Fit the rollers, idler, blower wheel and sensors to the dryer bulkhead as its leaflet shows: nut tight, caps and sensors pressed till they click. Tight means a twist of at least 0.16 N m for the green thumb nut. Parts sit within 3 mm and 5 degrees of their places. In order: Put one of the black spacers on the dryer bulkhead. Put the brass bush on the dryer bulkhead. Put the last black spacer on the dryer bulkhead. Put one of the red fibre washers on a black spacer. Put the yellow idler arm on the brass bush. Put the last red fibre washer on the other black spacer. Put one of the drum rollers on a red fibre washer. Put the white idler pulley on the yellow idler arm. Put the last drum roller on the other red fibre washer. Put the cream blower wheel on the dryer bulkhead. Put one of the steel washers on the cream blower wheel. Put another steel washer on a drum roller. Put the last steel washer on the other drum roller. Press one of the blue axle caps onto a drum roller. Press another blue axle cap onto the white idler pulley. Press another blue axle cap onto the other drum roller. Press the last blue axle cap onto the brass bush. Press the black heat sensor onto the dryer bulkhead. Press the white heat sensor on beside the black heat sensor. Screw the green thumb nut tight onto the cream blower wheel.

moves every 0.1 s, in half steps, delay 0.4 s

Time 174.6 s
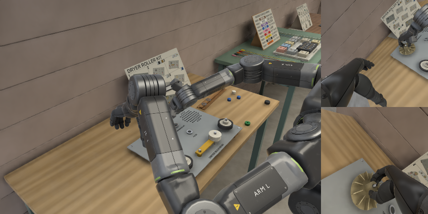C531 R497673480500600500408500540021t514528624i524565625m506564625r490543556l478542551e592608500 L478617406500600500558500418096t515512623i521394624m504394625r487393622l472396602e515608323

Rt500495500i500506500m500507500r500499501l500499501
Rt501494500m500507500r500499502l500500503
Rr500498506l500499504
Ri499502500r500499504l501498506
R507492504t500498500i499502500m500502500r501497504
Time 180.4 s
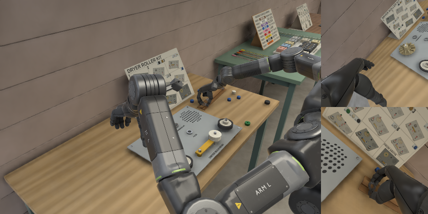C531 R558688567500600501419500559020t515528624i523564625m507562625r490540559l479540554e648610532 L478617406500600500558500418096t515512623i521394624m504394625r487393622l472396602e516608323

R486466480
R470466457500498500500r500501499l500501499
R454466434500496500500
R442468415500494500500e462484497
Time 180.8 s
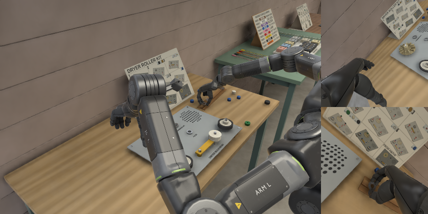C531 R558687567500600501419500559020t515528624i524565625m506562625r490541557l478541552e648609532 L478617406500600500558500418096t515512623i521394624m504394625r487393622l472396602e516608323

R436468406500492500500i499491497r499501500
R434472400500492500500
R432472402500492500500
R432474402499492501500e440492485
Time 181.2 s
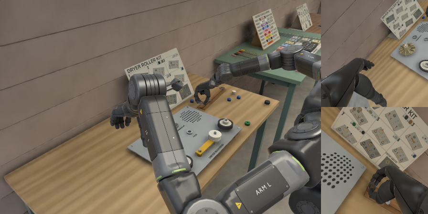C531 R553681560500600500419500558020t515528624i524565625m506562625r490542556l478542551e647607532 L478617406500600500558500418096t515512623i521394624m504394625r487393622l472396602e516608323

R435474405499492501500e437490483
R435474405500492500500e436490478
R435474405500492500500e430494472
R434476403500492500500e429494468
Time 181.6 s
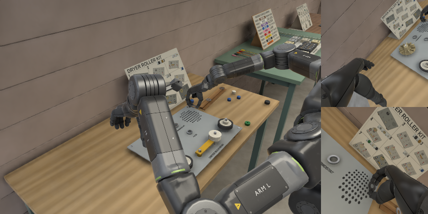C531 R539675539500600501415500553020t515528624i524565625m506562625r489543556l478542551e637605531 L478617406500600500558500418096t515512623i521394624m504394625r487393622l472396602e515608323

R435476405501492501500e427494464
R435476405501492501500e425494458
R435474405500492503500e426494454
R435476405499492501500e427492448
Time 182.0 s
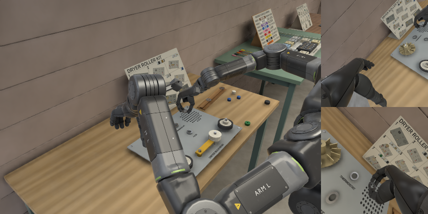C531 R525671521500600500413500549020t515528624i524565625m506562625r489543556l478542551e625604526 L478617406500600500558500418096t515512623i521394624m504394625r487393622l472396602e515608323

R435478405499492501500
R438480410501494501500
R446486419501494501500
R459496437
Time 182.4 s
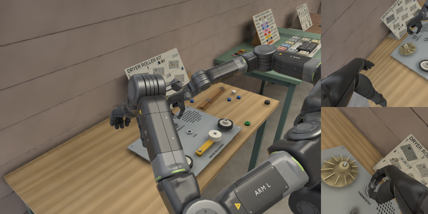C531 R512667502499600501410499544020t515528624i524565625m506562625r489543556l478542551e610603519 L478617406500600500558500418096t515512623i521394624m504394625r487393622l472396602e516608323

R474504458
R487506477
hold
R501500499
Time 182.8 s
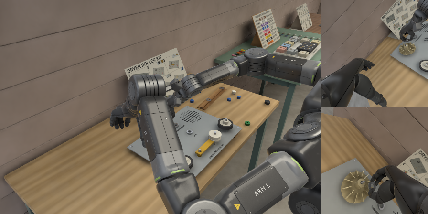C531 R500664485499600501408499540020t515528624i524565625m506562625r489543556l478542551e597602507 L478617406500600500558500418096t515512623i521394624m504394625r487393622l472396602e515608323

hold
hold
hold
hold
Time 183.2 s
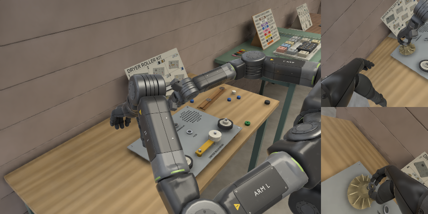C531 R497665481499600501408498540020t515528624i524565625m506562625r489543556l478542551e593604502 L478617406500600500558500418096t515512623i521394624m504394625r487393622l472396602e515608323

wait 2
R503500500
R503502500
R503506500
R503506500
R503508500
R503506500
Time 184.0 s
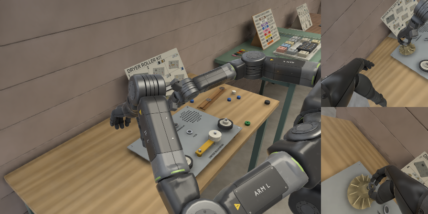C531 R497665481498600501408498540020t515528624i524565625m506562625r489543556l478542551e593604502 L478617406500600500558500418096t515512623i521394624m504394625r487393622l472396602e515608323

R503506500
R503506500
R503506500
hold
